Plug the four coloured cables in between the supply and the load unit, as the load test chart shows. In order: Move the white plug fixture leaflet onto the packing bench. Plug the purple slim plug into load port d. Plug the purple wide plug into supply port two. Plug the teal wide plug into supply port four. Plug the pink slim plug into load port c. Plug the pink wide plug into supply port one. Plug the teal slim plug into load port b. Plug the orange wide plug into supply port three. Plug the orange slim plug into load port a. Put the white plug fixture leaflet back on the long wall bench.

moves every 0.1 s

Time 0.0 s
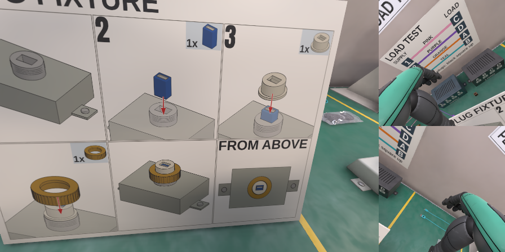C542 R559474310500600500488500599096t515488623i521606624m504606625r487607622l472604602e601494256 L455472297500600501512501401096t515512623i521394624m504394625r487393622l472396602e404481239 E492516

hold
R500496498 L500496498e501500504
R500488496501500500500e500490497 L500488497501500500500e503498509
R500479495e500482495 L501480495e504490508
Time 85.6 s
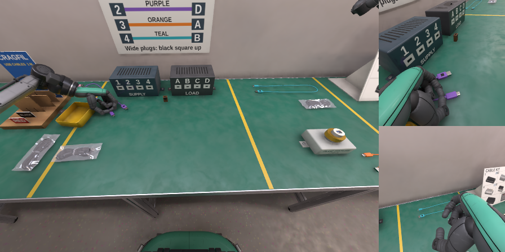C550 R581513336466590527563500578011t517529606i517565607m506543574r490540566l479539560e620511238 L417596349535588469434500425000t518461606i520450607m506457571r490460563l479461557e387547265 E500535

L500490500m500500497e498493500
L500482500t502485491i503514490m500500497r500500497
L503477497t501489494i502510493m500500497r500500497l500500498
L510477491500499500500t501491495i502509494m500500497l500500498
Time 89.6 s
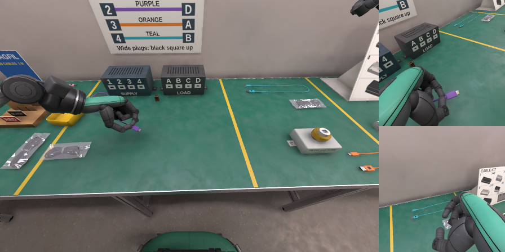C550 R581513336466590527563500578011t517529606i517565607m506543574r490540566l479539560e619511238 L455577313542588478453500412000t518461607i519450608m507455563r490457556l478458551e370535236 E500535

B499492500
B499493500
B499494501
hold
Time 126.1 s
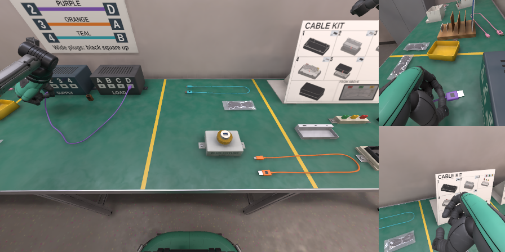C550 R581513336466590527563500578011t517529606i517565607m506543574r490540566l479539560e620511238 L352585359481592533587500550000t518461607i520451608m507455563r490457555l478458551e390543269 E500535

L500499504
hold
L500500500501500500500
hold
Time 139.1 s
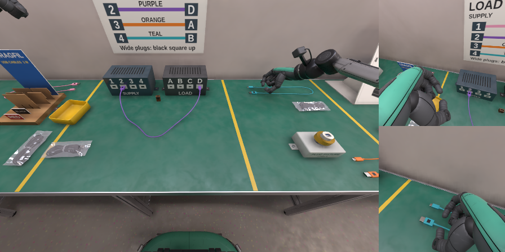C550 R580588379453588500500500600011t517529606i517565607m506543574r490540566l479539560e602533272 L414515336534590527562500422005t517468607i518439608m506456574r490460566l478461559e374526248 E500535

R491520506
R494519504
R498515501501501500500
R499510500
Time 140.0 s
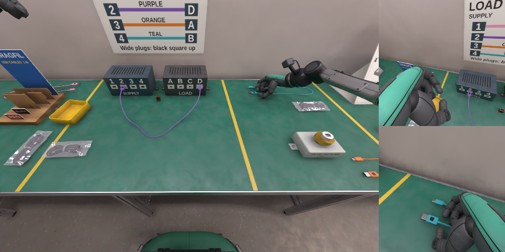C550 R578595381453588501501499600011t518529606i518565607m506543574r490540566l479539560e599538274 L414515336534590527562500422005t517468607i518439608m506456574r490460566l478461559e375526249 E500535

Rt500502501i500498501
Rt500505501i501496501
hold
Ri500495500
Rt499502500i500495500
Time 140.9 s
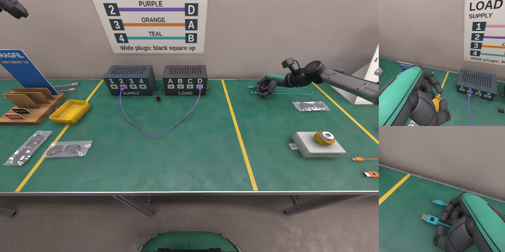C550 R578595381453588501501499600000t518535606i519555608m506543574r490540566l479539560e600538274 L414515336534590527562500422005t517468607i518439608m506456574r490460566l478461559e375526249 E500535

Rt499503500i500495500
Rt499503500
Rt499503500i500496499
Rt499503500i500496499
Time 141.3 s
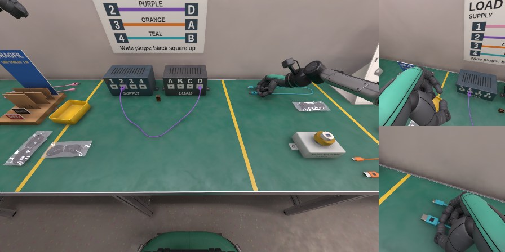C550 R578595381453588501501499600000t518537606i519551608m506543574r490540566l479539560e600538274 L414515336534590527562500422005t517468607i518439608m506456574r490460566l478461559e375526249 E500535

Rt499504500i501496499
hold
Rt500504498i501496498r500500499l500500499
Rt500511493i502489492m500500497r500500497l500500498
Rt501518488i503483487l501500497
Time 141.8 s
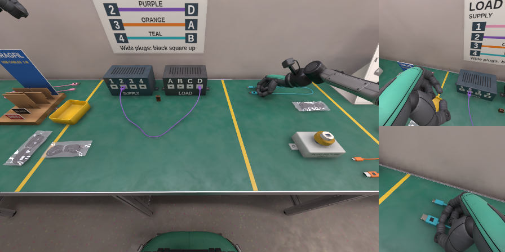C550 R578596381453588501501499600000t519538606i520550608m506543573r490540565l478539558e600538274 L414515336534590527562500422005t517468607i518439608m506456574r490460566l478461559e375526249 E500535

Rt502519487i504483486m500500497r500500497
R500500499m500500497r500500497l501501497
R500496499t502519488i504484487m500500497r500500497
R500488500m500500497r500500497l500500498
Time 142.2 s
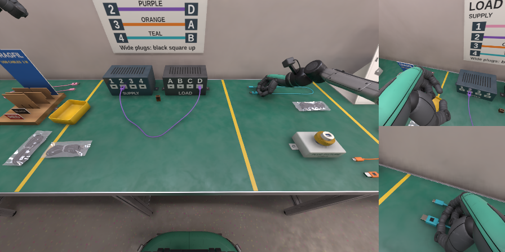C550 R578595381453588501501500600000t519539606i520549607m506544569r490540561l479540555e600538273 L414515336534590527562500422005t517468607i518439608m506456574r490460566l478461559e374526248 E500535

R500480500t501515491i503487490m500500497r500500497l500500498e503488498
R500478500t500511494i502490494m500500497l500500498e502487499
R500481500t500509495i502492495m500500497r500501497l500501498e502490499
R500489499m500500497l500501498
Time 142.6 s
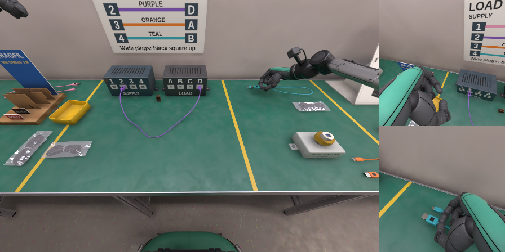C550 R578586381453588501501499600000t519538607i519550608m507544566r490541558l478541553e601533273 L414515336534590527562500422005t517468607i518439608m506456574r490460566l478461559e375526248 E500535

Ri502491494m500500497r500501498l500501498
Rm500501498r500501499
Rr500501499l500501499
Rm500501499r500501499
R500499500r499501499
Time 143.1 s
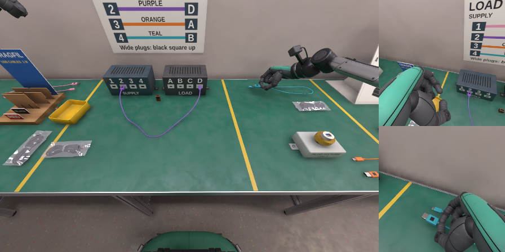C550 R578586381453588501501499600000t519538607i519550608m507545563r490542556l478542551e601533273 L414514336534590527562500422005t517468607i518439608m506456574r490460566l478461559e375526248 E500535

R500495497r499501499
R499489493
R499480488r500501500
R498471483
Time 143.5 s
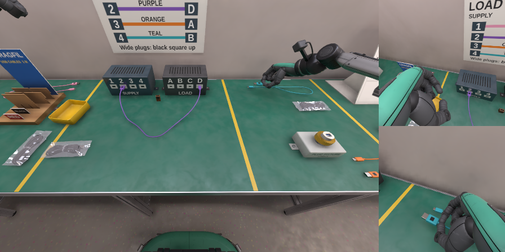C550 R578580377453588501501499600000t519538607i519550608m507545562r490543556l478542551e605530269 L414514336534590527562500422005t517468607i518439608m506456574r490460566l478461559e374526248 E500535

R498464478
R497461474t500512493i502489492
R496465469t501514492i503488491e519484473
R495471465t501516491i503486490e519488469
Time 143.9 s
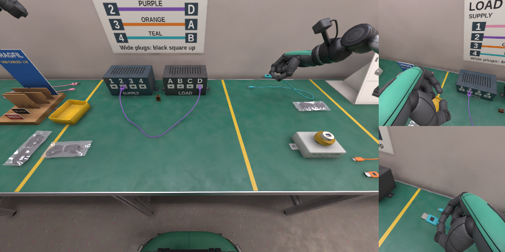C550 R577566366453588502502499600000t519539607i519550608m507545562r490543556l478542551e613523259 L414515336534590527562500422005t517468607i518439608m506456574r490460566l478461559e374526248 E500535

R495481459t501517489i503485488e520494464
R495490455t502519487i504483486
R494496451499499501500t502519487i504482486
R494499450
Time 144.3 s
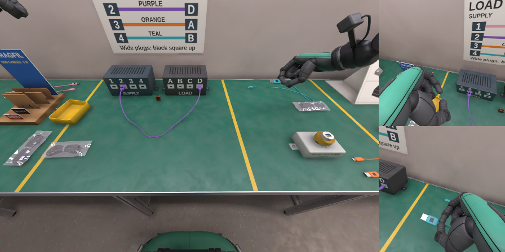C550 R574562347453588502501499600000t519539607i520550608m507545562r490543556l478542551e621524243 L414515336534590527562500422005t517468607i518439608m506456574r490460566l478461559e374526248 E500535

R494500449t502519487
R494499450
R494499455
R495500461
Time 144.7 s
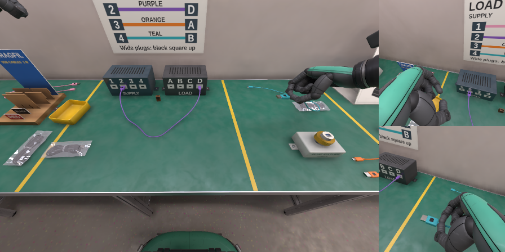C550 R572562327453588502501499600000t519539607i520550608m507545562r490543556l478542551e625530225 L414515336534590527562500422005t517468607i518439608m506456574r490460566l478461559e374526249 E500535

R497501472
R498501482
R499500491
Rt501516490i503486489r500500499
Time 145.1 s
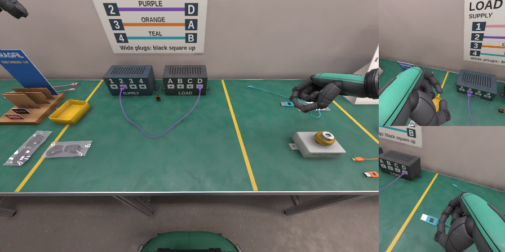C550 R571562320453588501501499600000t519539607i520550608m507545562r490543556l478542551e625533217 L414515336534590527562500422005t517468607i518439608m506456574r490460566l478461559e374526248 E500535

Rt500511493i502489492m500501499r500501499l500500499
Rt500510495i502491494
hold
Rt500510494m500500501l501500500
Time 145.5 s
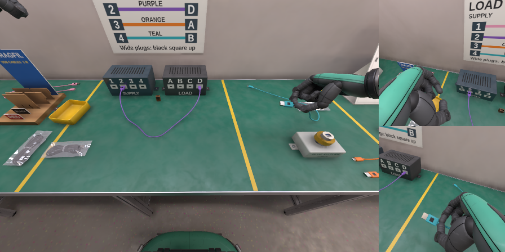C550 R571562320453588501501500600000t518539607i519550608m507546561r490544555l478542550e625532217 L414515336534590527562500422005t517468607i518439608m506456574r490460566l478461559e374526248 E500535

Rr500499500l501500501
hold
hold
B500502500
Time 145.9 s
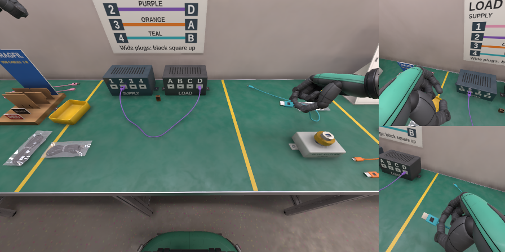C550 R571562320453588501501500600000t518538607i519550608m507546562r490543555l478542551e625532217 L414515336534590527562500422005t517468607i518439608m506456574r490460566l478461559e374526248 E500535

B500504500
B500505500
B500506500
B500507500
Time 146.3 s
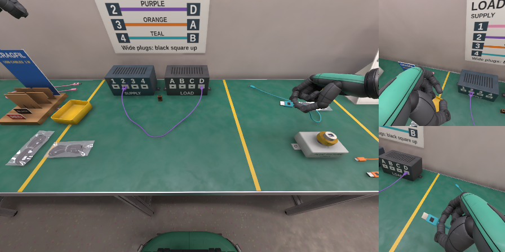C550 R571562320453588501501500600000t518538607i519550608m507546562r490543555l478542551e626532217 L414515336534590527562500422005t517468607i518439608m506456574r490460566l478461559e375526248 E500535

B500509500
B500510500
B500510500
B500510500
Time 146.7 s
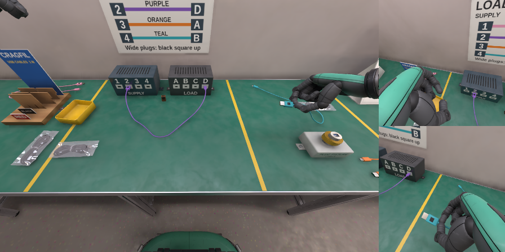C550 R571562320453588501501500600000t518538607i519550608m507546562r490543555l478542551e626532217 L414515336534590527562500422005t517468607i518439608m506456574r490460566l478461559e375526248 E500535

B500511500
B500511500
B500510500
B500509500
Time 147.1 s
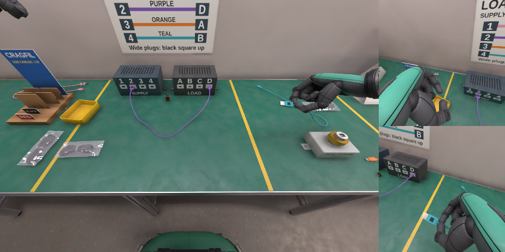C550 R571562320453588501501500600000t518538607i519550608m507546562r490543555l478542551e626532217 L414515336534590527562500422005t517468607i518439608m506456574r490460566l478461559e375526248 E500535

B500508500
B500506500
B500505500
hold
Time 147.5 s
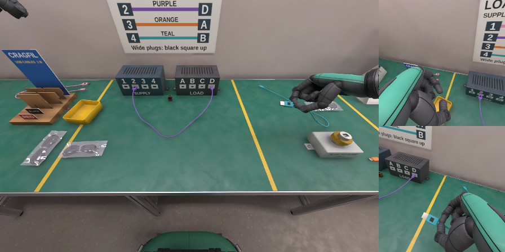C550 R571562320453588501501500600000t518538607i519550608m507546562r490543555l478542551e625532217 L414515336534590527562500422005t517468607i518439608m506456574r490460566l478461559e375526248 E500535

B500502500
hold
B500502500
B500503500
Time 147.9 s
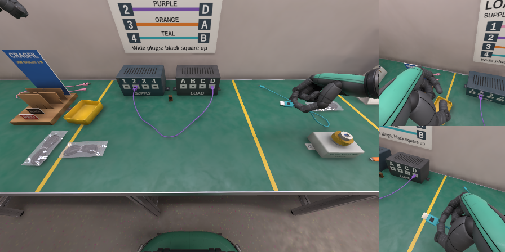C550 R571562320453588501501500600000t518538607i519550608m507546562r490543555l478542551e625532217 L414515336534590527562500422005t517468607i518439608m506456574r490460566l478461559e374526248 E500535

B500505500
B500506500
B500508500
B500509500
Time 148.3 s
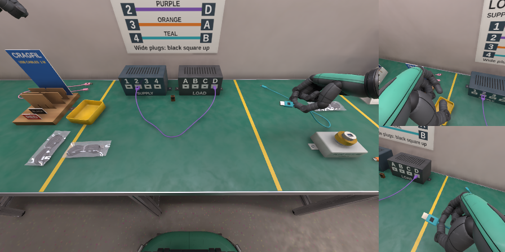C550 R571562320453588501501500600000t518538607i519550608m507546562r490543555l478542551e626532217 L414515336534590527562500422005t517468607i518439608m506456574r490460566l478461559e375526248 E500535

B500510500
B500510500
B500510499
B500510500
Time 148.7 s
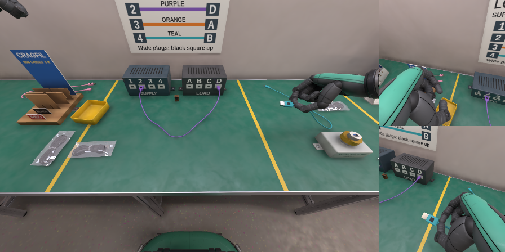C550 R571562320453588501501500600000t518538607i519550608m507546562r490543555l478542551e626532217 L414515336534590527562500422005t517468607i518439608m506456574r490460566l478461559e375526248 E500535

B500511500
B500510500
B500509500
B500508500
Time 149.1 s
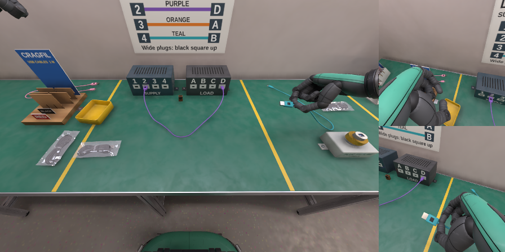C550 R571562320453588501501500600000t518538607i519550608m507546562r490543555l478542551e626532217 L414515336534590527562500422005t517468607i518439608m506456574r490460566l478461559e375526248 E500535

B500507500
B500505500
hold
B500501500
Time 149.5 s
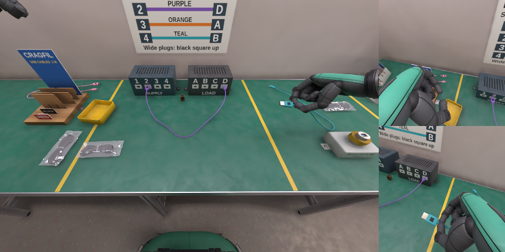C550 R571562320453588501501500600000t518538607i519550608m507546562r490543555l478542551e626532217 L414515336534590527562500422005t517468607i518439608m506456574r490460566l478461559e375526248 E500535

B500501500
B500502500
B500504500
B500505500
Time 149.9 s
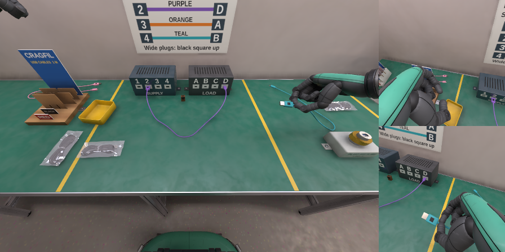C550 R571562320453588501501500600000t518538607i519550608m507546562r490543555l478542551e625532217 L414515336534590527562500422005t517468607i518439608m506456574r490460566l478461559e375526248 E500535

B500507500
B500508500
B500509500
B500509500
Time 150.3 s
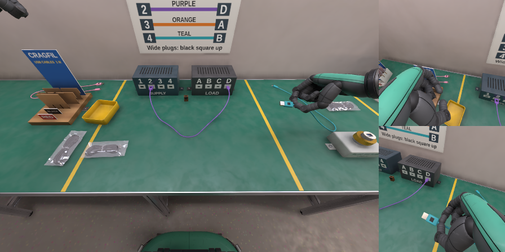C550 R571562320453588501501500600000t518538607i519550608m507546562r490543555l478542551e626532217 L414515336534590527562500422005t517468607i518439608m506456574r490460566l478461559e375526248 E500535

B500510500
B500511500
B500511500
B500510499
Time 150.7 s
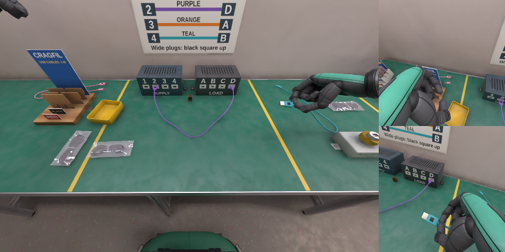C550 R571562320453588501501500600000t518538607i519550608m507546562r490543555l478542551e626532217 L414515336534590527562500422005t517468607i518439608m506456574r490460566l478461559e375526248 E500535

B500509500
B500509500
B500508500
B500506500
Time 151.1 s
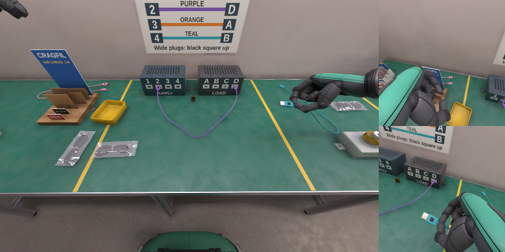C550 R571562320453588501501500600000t518538607i519550608m507546562r490543555l478542551e626532217 L414515336534590527562500422005t517468607i518439608m506456574r490460566l478461559e375526248 E500535

B500505500
hold
hold
B500501500
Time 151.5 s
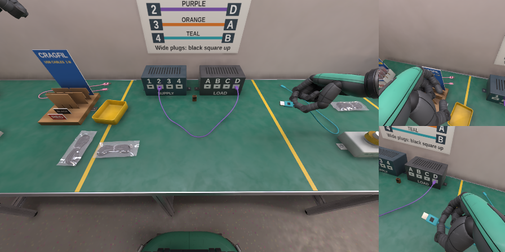C550 R571562320453588501501500600000t518538607i519550608m507546562r490543555l478542551e625532217 L414515336534590527562500422005t517468607i518439608m506456574r490460566l478461559e375526248 E500535

B500503500
B500504500
B500505500
B500506500
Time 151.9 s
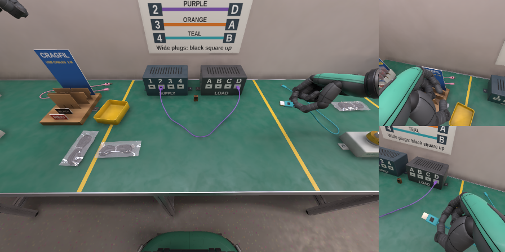C550 R571562320453588501501500600000t518538607i519550608m507546562r490543555l478542551e626532217 L414515336534590527562500422005t517468607i518439608m506456574r490460566l478461559e375526248 E500535

B500508500
B500509500
B500510500
B500510500
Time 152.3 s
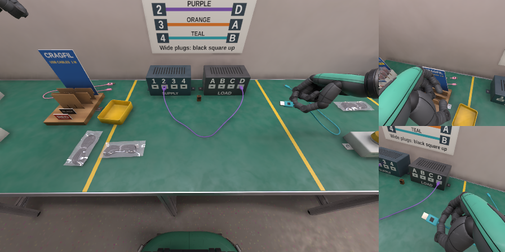C550 R571562320453588501501500600000t518538607i519550608m507546562r490543555l478542551e626532217 L414515336534590527562500422005t517468607i518439608m506456574r490460566l478461559e375526248 E500535

B500511500
B500511500
B500510500
B500509500
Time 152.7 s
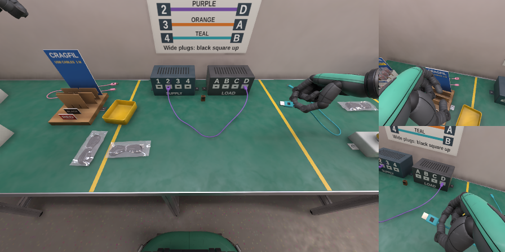C550 R571562320453588501501500600000t518538607i519550608m507546562r490543555l478542551e626532217 L414515336534590527562500422005t517468607i518439608m506456574r490460566l478461559e375526248 E500535

B500509500
B500508500
B500506500
B500504500
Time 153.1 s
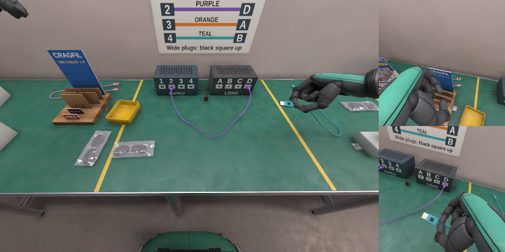C550 R571562320453588501501500600000t518538607i519550608m507546562r490543555l478542551e626532217 L414515336534590527562500422005t517468607i518439608m506456574r490460566l478461559e375526248 E500535

B500503500
hold
B500501500
B500502500
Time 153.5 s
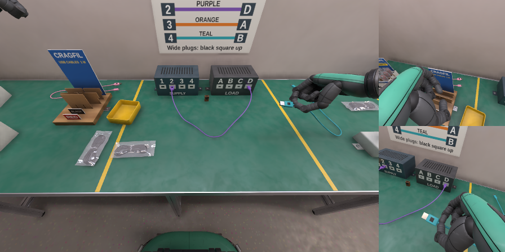C550 R571562320453588501501500600000t518538607i519550608m507546562r490543555l478542551e625532217 L414515336534590527562500422005t517468607i518439608m506456574r490460566l478461559e374526248 E500535

B500504500
B500505500
B500507500
B500508500
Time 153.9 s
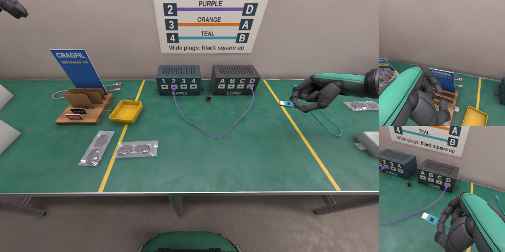C550 R571562320453588501501500600000t518538607i519550608m507546562r490543555l478542551e626532217 L414515336534590527562500422005t517468607i518439608m506456574r490460566l478461559e375526248 E500535

B500509500
B500510500
B500511500
B500510500
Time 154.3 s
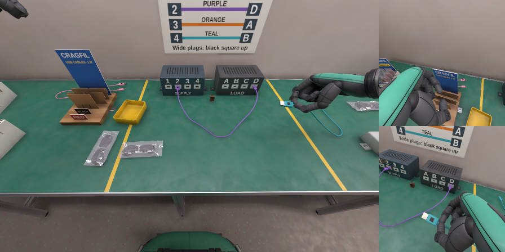C550 R571562320453588501501500600000t518538607i519550608m507546562r490543555l478542551e626532217 L414515336534590527562500422005t517468607i518439608m506456574r490460566l478461559e375526248 E500535

B500510500
B500510500
B500510499
B500509500
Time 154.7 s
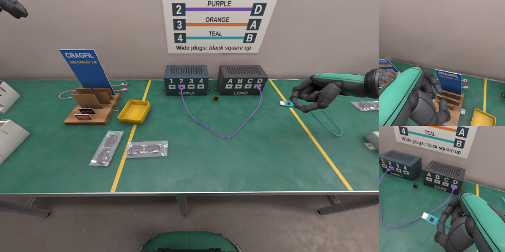C550 R571562320453588501501500600000t518538607i519550608m507546562r490543555l478542551e626532217 L414515336534590527562500422005t517468607i518439608m506456574r490460566l478461559e375526248 E500535

B500507500
B500506500
B500505500
hold
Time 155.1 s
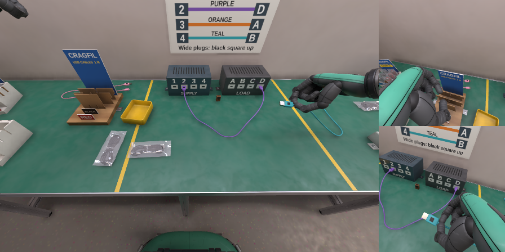C550 R571562320453588501501500600000t518538607i519550608m507546562r490543555l478542551e625532217 L414515336534590527562500422005t517468607i518439608m506456574r490460566l478461559e375526248 E500535

hold
B500501500
B500503500
B500504500
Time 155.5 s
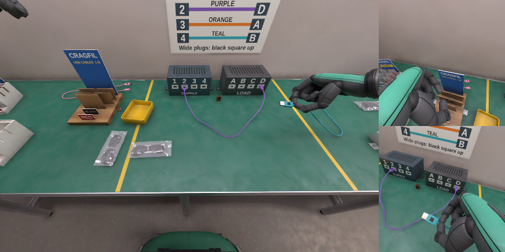C550 R571562320453588501501500600000t518538607i519550608m507546562r490543555l478542551e625532217 L414514336534590527562500422005t517468607i518439608m506456574r490460566l478461559e374526248 E500535

R498499500 B500505500
B500507500
B500509499
B500509500
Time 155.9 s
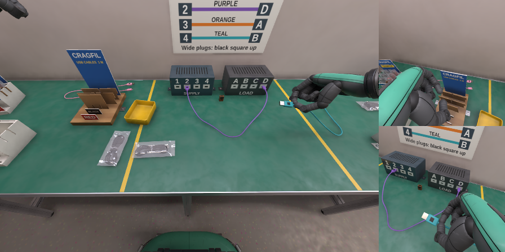C550 R571562320453588501501500600000t518538607i519550608m507546562r490543555l478542551e626532217 L414515336534590527562500422005t517468607i518439608m506456574r490460566l478461559e375526248 E500535

B500510500
B500510500
B500511500
B500510500
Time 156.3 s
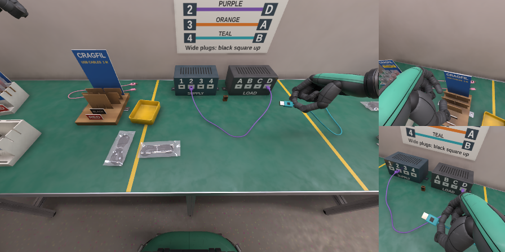C550 R571562320453588501501500600000t518538607i519550608m507546562r490543555l478542551e626532217 L414515336534590527562500422005t517468607i518439608m506456574r490460566l478461559e375526248 E500535

B500510500
B500509500
B500509500
B500507500
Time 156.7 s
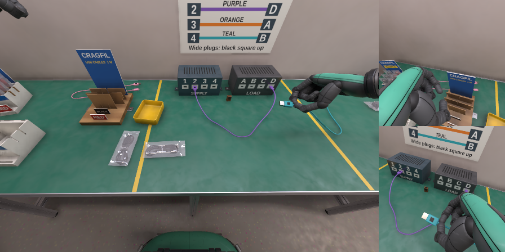C550 R571562320453588501501500600000t518538607i519550608m507546562r490543555l478542551e626532217 L414515336534590527562500422005t517468607i518439608m506456574r490460566l478461559e375526248 E500535

B500506500
B500504500
B500503500
hold
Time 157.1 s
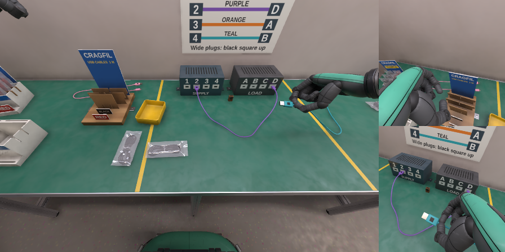C550 R571562320453588501501500600000t518538607i519550608m507546562r490543555l478542551e625532217 L414515336534590527562500422005t517468607i518439608m506456574r490460566l478461559e375526248 E500535

B500501500
B500502500
B500504500
B500506500
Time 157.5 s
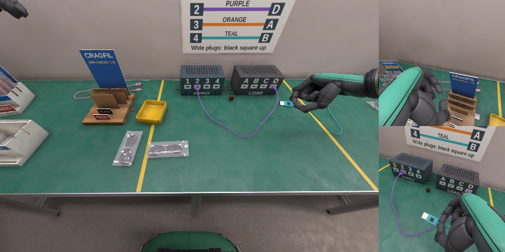C550 R571562320453588501501500600000t518538607i519550608m507546562r490543555l478542551e625532217 L414515336534590527562500422005t517468607i518439608m506456574r490460566l478461559e375526248 E500535

B500508500
B500509500
B499509500
B499510500
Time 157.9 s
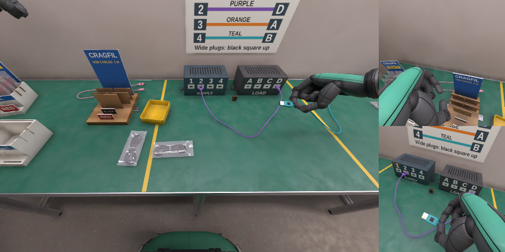C550 R571562320453588501501500600000t518538607i519550608m507546562r490543555l478542551e626532217 L414515336534590527562500422005t517468607i518439608m506456574r490460566l478461559e375526248 E500535

B500510499
B501510499
B500510500
B500510500
